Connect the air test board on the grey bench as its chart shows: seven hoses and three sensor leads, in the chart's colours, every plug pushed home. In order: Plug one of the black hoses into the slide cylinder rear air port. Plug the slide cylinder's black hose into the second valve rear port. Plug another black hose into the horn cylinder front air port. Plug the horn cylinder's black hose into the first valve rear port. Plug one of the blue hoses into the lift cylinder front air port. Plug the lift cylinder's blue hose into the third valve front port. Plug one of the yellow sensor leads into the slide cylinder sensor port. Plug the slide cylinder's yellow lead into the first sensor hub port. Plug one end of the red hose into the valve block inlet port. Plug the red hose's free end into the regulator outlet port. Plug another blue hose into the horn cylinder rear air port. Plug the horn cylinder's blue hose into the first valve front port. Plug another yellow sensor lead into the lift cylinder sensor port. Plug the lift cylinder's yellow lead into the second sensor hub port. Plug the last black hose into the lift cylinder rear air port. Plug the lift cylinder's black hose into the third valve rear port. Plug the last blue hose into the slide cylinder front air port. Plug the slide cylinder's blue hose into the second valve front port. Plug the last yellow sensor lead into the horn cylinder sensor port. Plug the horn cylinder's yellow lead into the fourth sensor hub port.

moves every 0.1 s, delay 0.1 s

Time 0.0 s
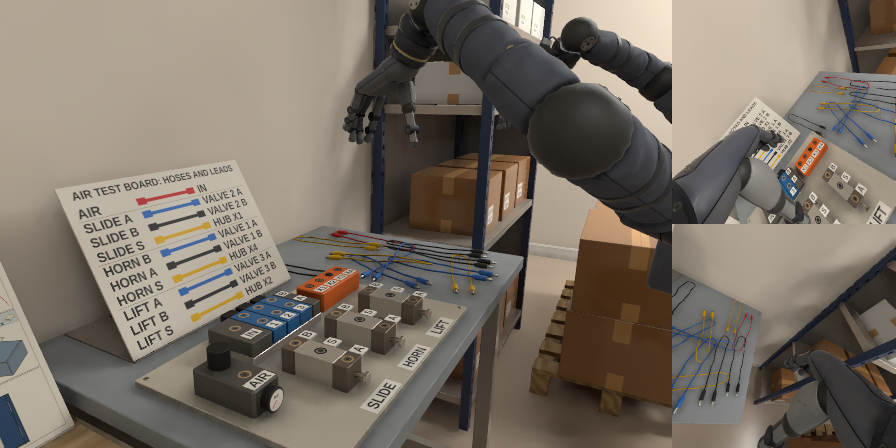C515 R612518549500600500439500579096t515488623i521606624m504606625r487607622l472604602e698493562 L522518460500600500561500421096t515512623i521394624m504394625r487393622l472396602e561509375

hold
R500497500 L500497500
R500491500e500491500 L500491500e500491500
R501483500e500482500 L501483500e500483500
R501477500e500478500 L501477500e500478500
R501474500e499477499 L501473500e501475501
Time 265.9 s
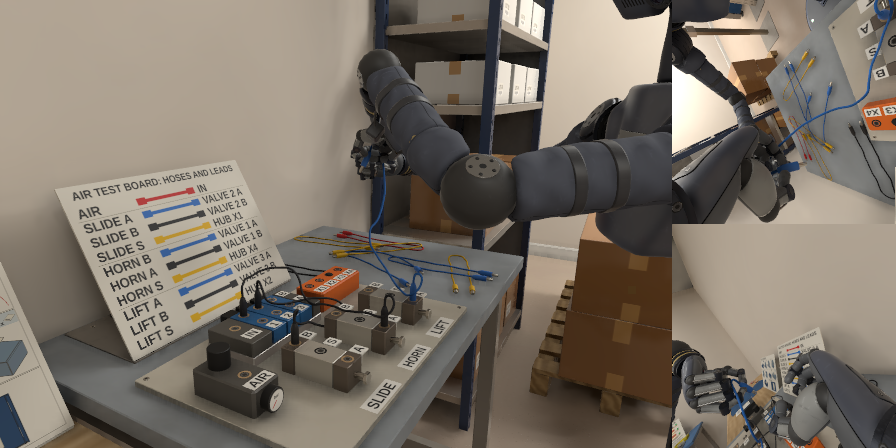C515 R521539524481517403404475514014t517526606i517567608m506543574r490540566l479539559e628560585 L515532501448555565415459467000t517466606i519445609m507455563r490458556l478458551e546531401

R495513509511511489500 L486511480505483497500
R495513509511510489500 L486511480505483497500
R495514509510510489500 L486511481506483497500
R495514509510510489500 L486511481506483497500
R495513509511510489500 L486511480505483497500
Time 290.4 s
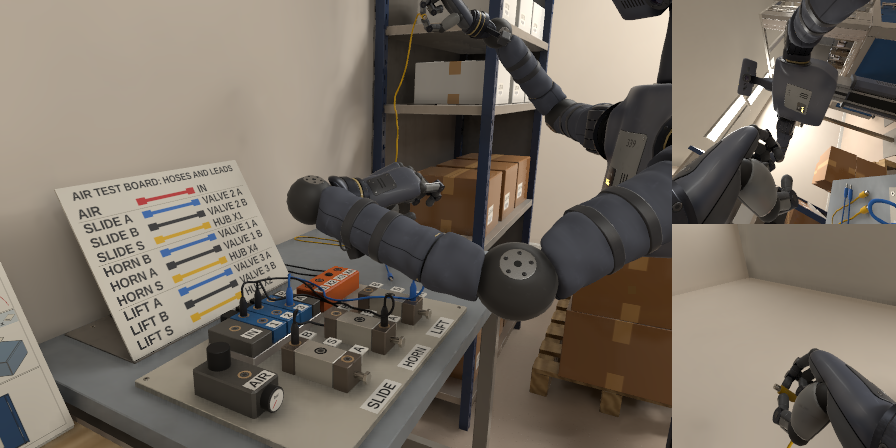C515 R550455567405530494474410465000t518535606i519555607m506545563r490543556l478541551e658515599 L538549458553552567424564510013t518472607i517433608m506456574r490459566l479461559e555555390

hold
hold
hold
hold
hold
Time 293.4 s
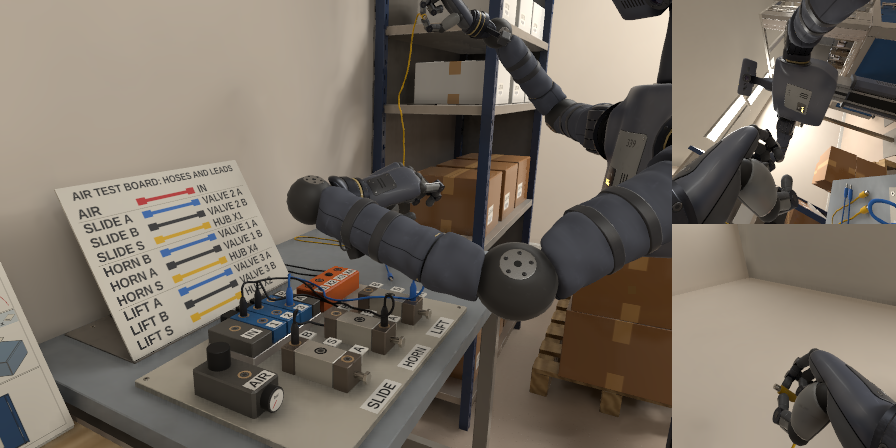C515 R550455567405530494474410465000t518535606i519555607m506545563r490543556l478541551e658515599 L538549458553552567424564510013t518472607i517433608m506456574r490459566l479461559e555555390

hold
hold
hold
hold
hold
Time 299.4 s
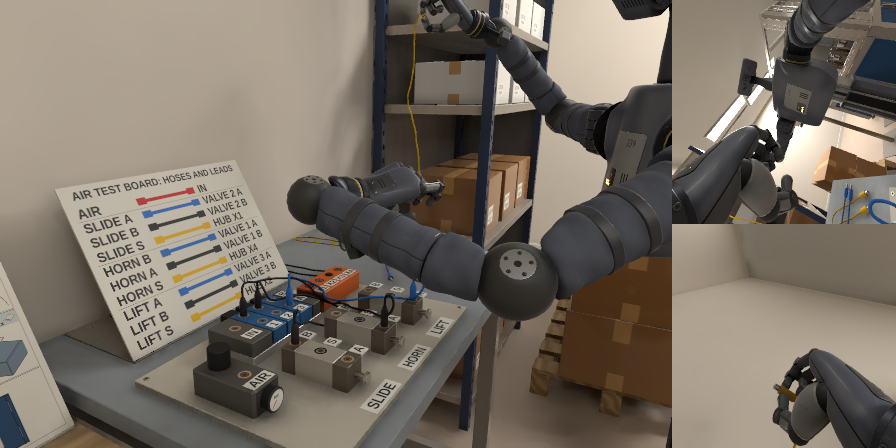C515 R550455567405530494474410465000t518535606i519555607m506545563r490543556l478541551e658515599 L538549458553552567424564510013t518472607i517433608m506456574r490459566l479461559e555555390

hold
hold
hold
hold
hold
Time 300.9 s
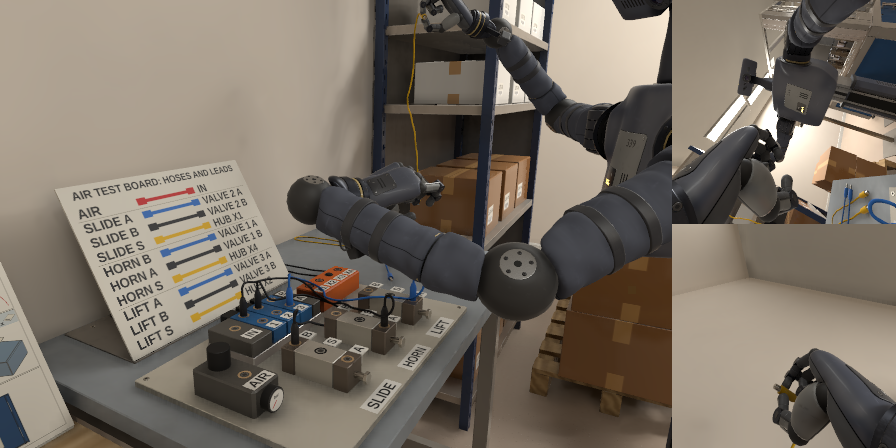C515 R550455567405530494474410465000t518535606i519555607m506545563r490543556l478541551e658515599 L538549458553552567424564510013t518472607i517433608m506456574r490459566l479461559e555555390

hold
hold
hold
hold
hold
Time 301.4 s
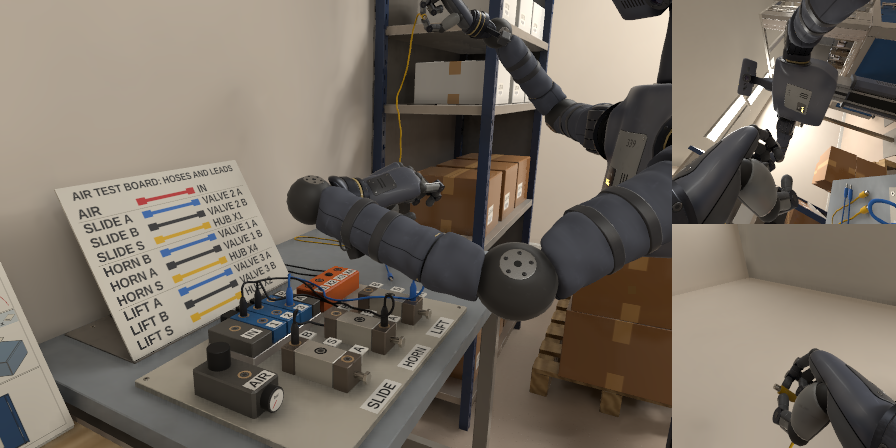C515 R550455567405530494474410465000t518535606i519555607m506545563r490543556l478541551e658515599 L538549458553552567424564510013t518472607i517433608m506456574r490459566l479461559e555555390

hold
hold
hold
hold
hold
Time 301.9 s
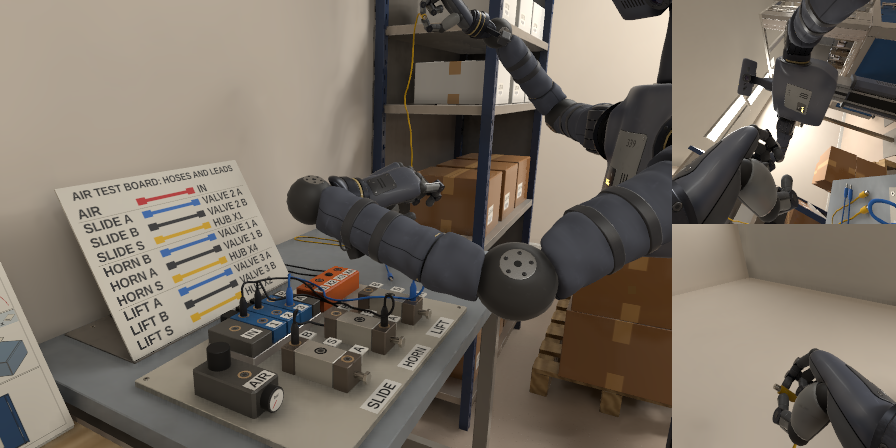C515 R550455567405530494474410465000t518535606i519555607m506545563r490543556l478541551e658515599 L538549458553552567424564510013t518472607i517433608m506456574r490459566l479461559e555555390

hold
hold
hold
hold
hold
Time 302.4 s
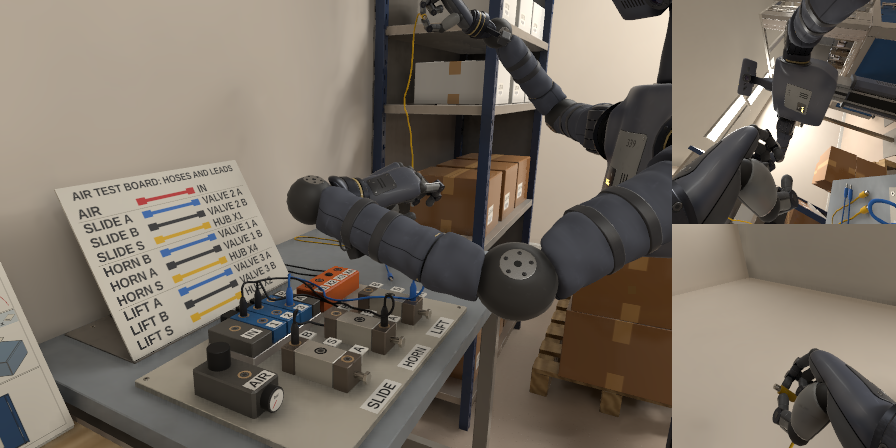C515 R550455567405530494474410465000t518535606i519555607m506545563r490543556l478541551e658515599 L538549458553552567424564510013t518472607i517433608m506456574r490459566l479461559e555555390

hold
hold
hold
hold
hold
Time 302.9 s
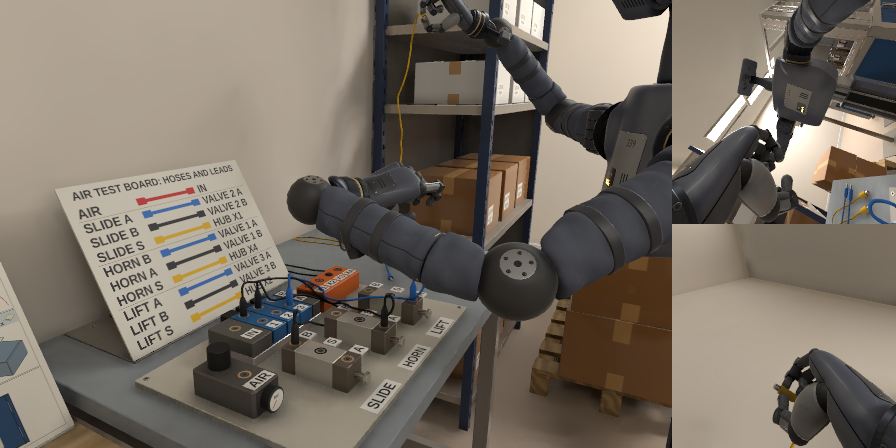C515 R550455567405530494474410465000t518535606i519555607m506545563r490543556l478541551e658515599 L538549458553552567424564510013t518472607i517433608m506456574r490459566l479461559e555555390

hold
hold
hold
hold
hold
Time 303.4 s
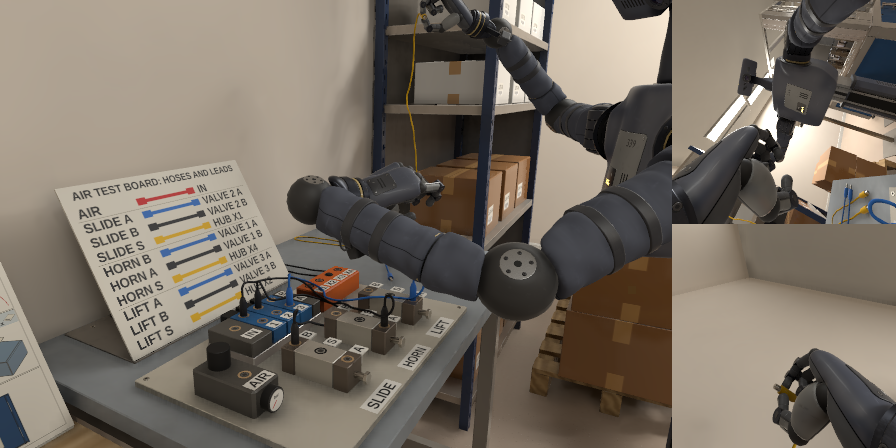C515 R550455567405530494474410465000t518535606i519555607m506545563r490543556l478541551e658515599 L538549458553552567424564510013t518472607i517433608m506456574r490459566l479461559e555555390

hold
hold
hold
hold
hold
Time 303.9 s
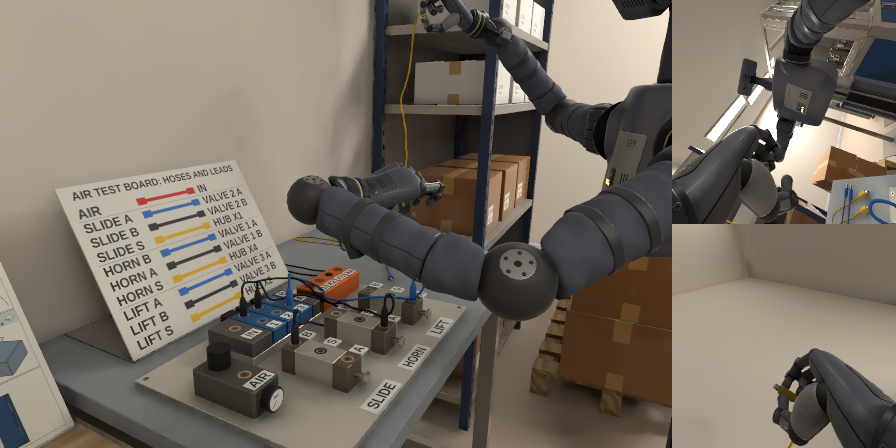C515 R550455567405530494474410465000t518535606i519555607m506545563r490543556l478541551e658515599 L538549458553552567424564510013t518472607i517433608m506456574r490459566l479461559e555555390

hold
hold
hold
hold
hold
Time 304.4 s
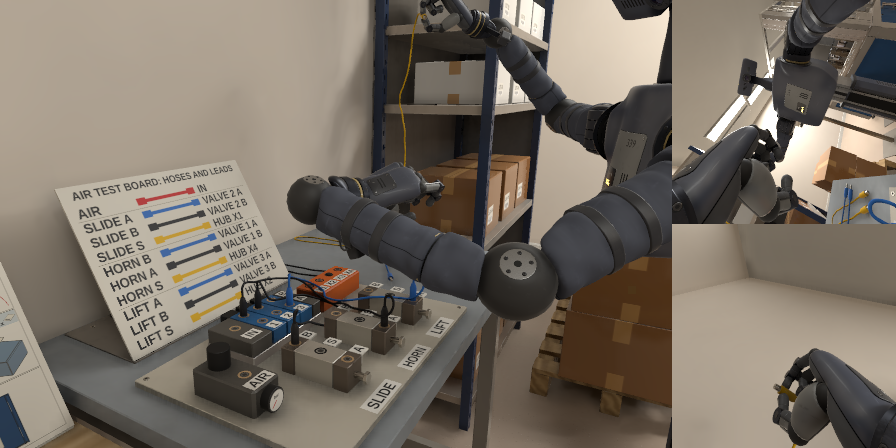C515 R550455567405530494474410465000t518535606i519555607m506545563r490543556l478541551e658515599 L538549458553552567424564510013t518472607i517433608m506456574r490459566l479461559e555555390

hold
hold
hold
hold
hold
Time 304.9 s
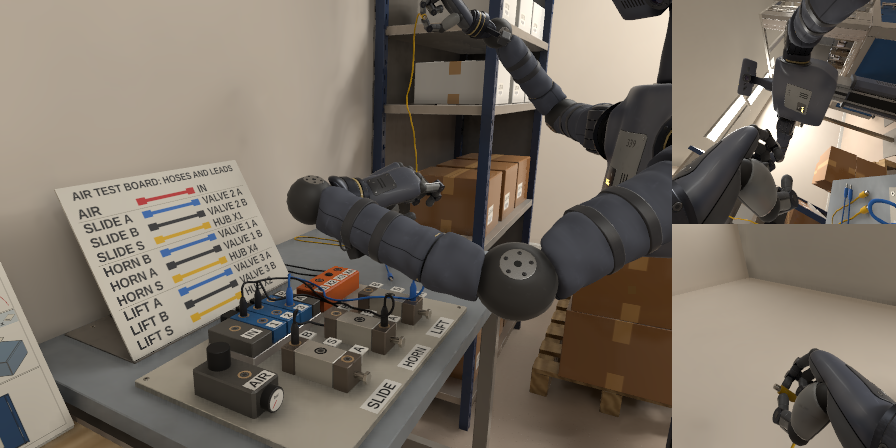C515 R550455567405530494474410465000t518535606i519555607m506545563r490543556l478541551e658515599 L538549458553552567424564510013t518472607i517433608m506456574r490459566l479461559e555555390

hold
hold
hold
hold
hold
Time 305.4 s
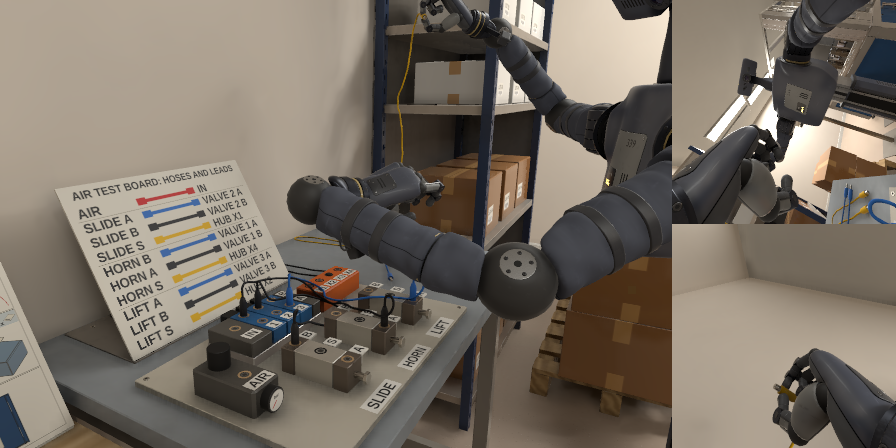C515 R550455567405530494474410465000t518535606i519555607m506545563r490543556l478541551e658515599 L538549458553552567424564510013t518472607i517433608m506456574r490459566l479461559e555555390

hold
hold
hold
hold
hold
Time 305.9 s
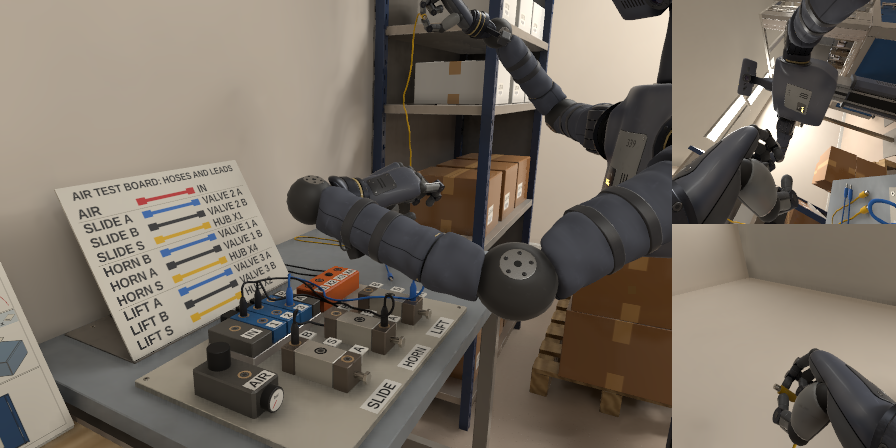C515 R550455567405530494474410465000t518535606i519555607m506545563r490543556l478541551e658515599 L538549458553552567424564510013t518472607i517433608m506456574r490459566l479461559e555555390

hold
hold
hold
hold
hold
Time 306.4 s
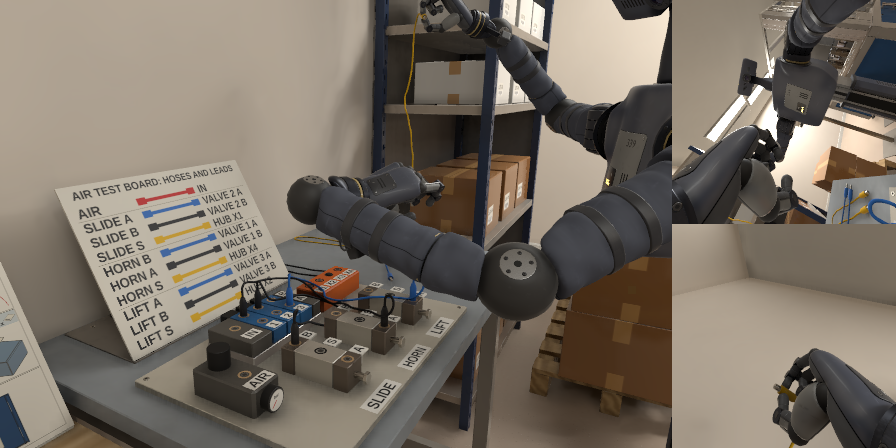C515 R550455567405530494474410465000t518535606i519555607m506545563r490543556l478541551e658515599 L538549458553552567424564510013t518472607i517433608m506456574r490459566l479461559e555555390

hold
hold
hold
hold
hold
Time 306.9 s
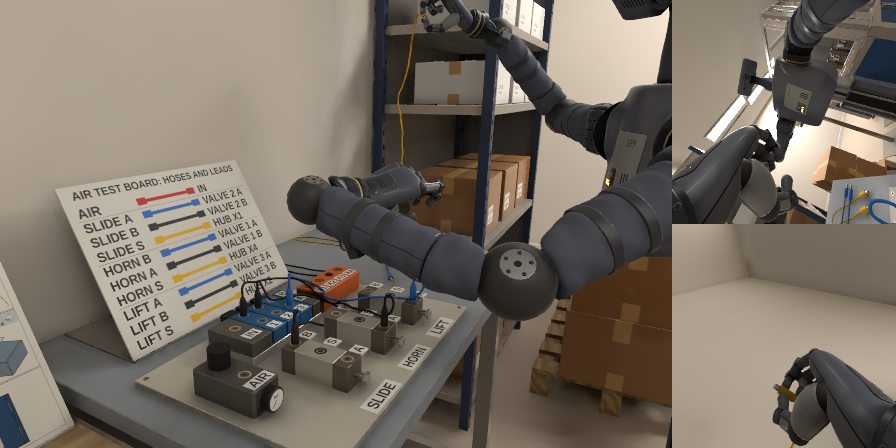C515 R550455567405530494474410465000t518535606i519555607m506545563r490543556l478541551e658515599 L538549458553552567424564510013t518472607i517433608m506456574r490459566l479461559e555555390

hold
hold
hold
hold
hold
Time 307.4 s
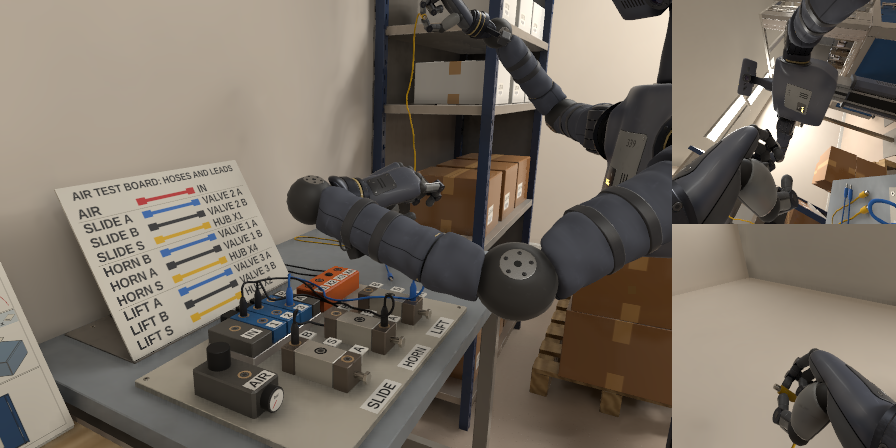C515 R550455567405530494474410465000t518535606i519555607m506545563r490543556l478541551e658515599 L538549458553552567424564510013t518472607i517433608m506456574r490459566l479461559e555555390

hold
hold
hold
hold
hold
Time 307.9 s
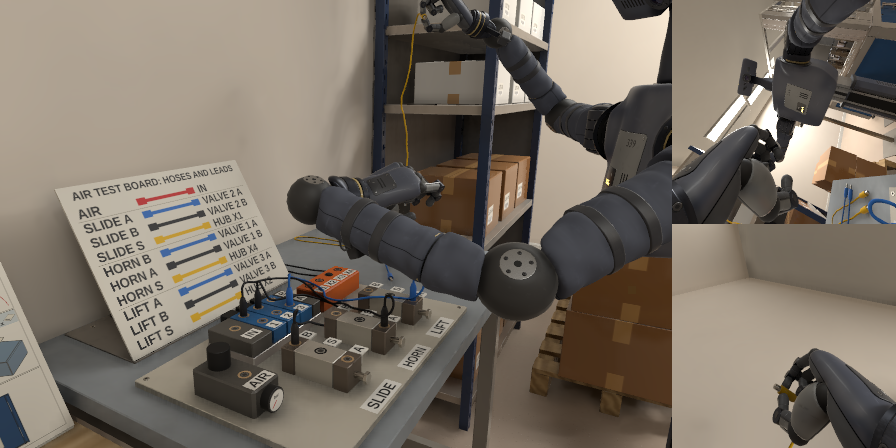C515 R550455567405530494474410465000t518535606i519555607m506545563r490543556l478541551e658515599 L538549458553552567424564510013t518472607i517433608m506456574r490459566l479461559e555555390

hold
hold
hold
hold
hold
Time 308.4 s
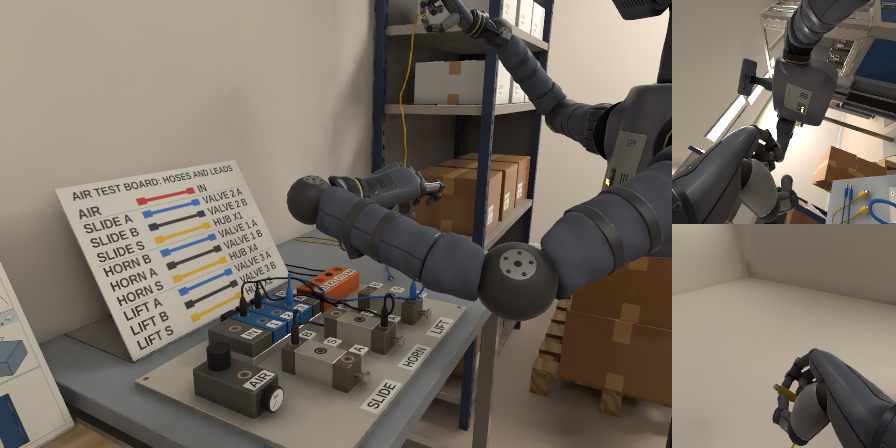C515 R550455567405530494474410465000t518535606i519555607m506545563r490543556l478541551e658515599 L538549458553552567424564510013t518472607i517433608m506456574r490459566l479461559e555555390

hold
hold
hold
hold
hold
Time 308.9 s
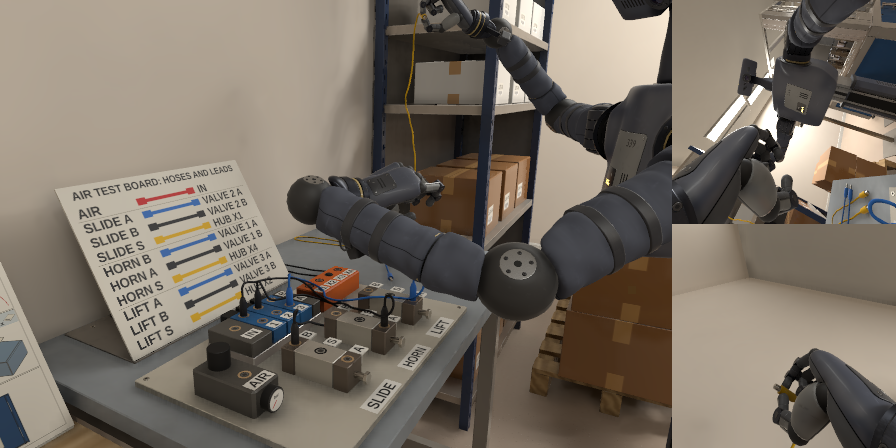C515 R550455567405530494474410465000t518535606i519555607m506545563r490543556l478541551e658515599 L538549458553552567424564510013t518472607i517433608m506456574r490459566l479461559e555555390

hold
hold
hold
R502501499501500499500
R507507495504498496500
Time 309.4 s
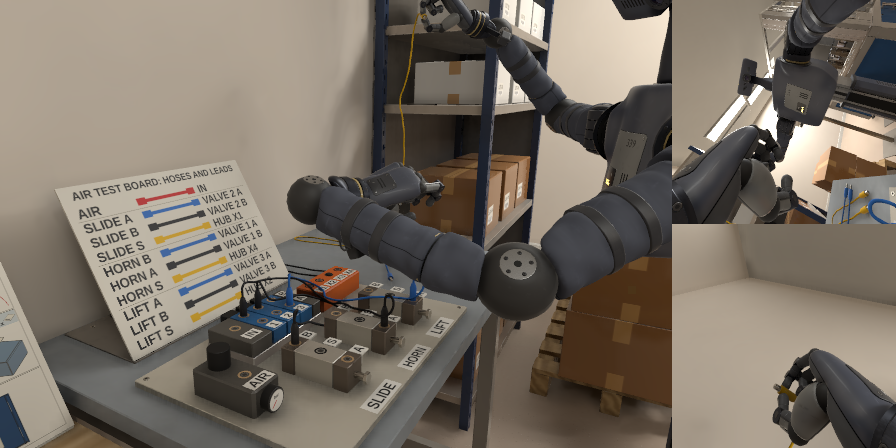C515 R550455567405530494474410465000t518535606i519555607m506545563r490543556l478541551e658515599 L538549458553552567424564510013t518472607i517433608m506456574r490459566l479461559e555555390

R513513491506496493500
R516515489507495491500
R517516488507495490500
R516516487508495490500
R515516488508495490500
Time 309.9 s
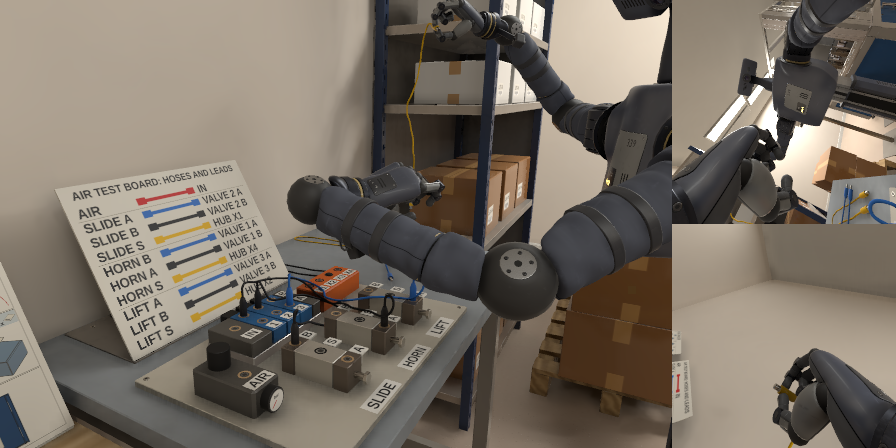C515 R558463562411545491464420452000t518535606i519555607m506545563r490543556l478541551e663515598 L538549458553552567424564510013t518472607i517433608m506456574r490459566l479461559e555555390

R515516489507495490500
R515516488507495490500
R516516488507494491500
R516516488508494491500
R515516488508495490500
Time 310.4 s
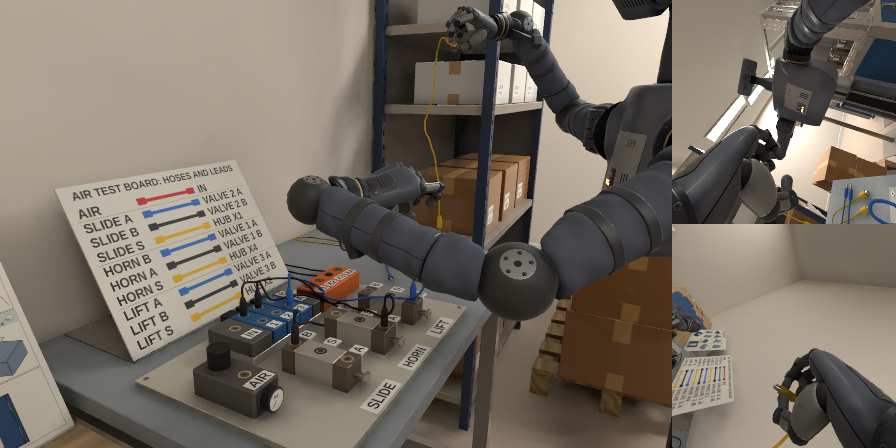C515 R567473555421561490457435438000t518535606i519555607m506545563r490543556l478541551e665515598 L538549458553552567424564510013t518472607i517433608m506456574r490459566l479461559e555555390

R514516488507495490500
R512513490505496492500
R508511493504497494500
R504515496
R501522498e518504497
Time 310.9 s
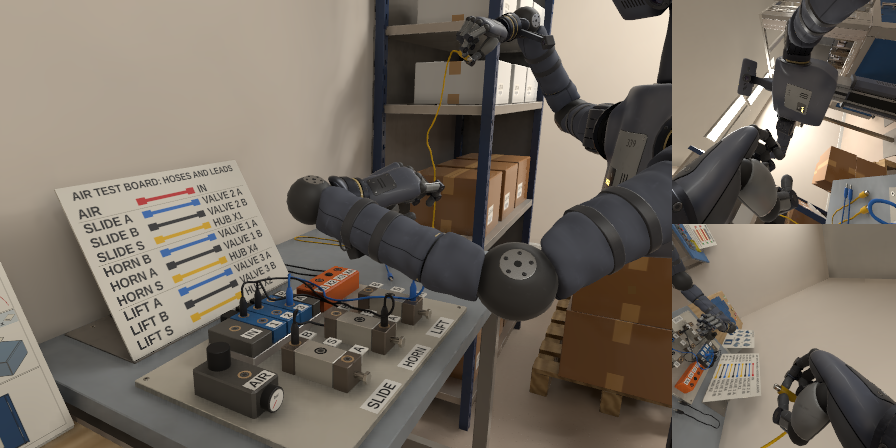C515 R574481550432573492453448428000t518535606i519555607m506545563r490543556l478541551e664515598 L538549458553552567424564510013t518472607i517433608m506456574r490459566l479461559e555555390

R500525496e519505497
R498524492
R493524486499498501500
R487525479499495502500
R479522472497492504500
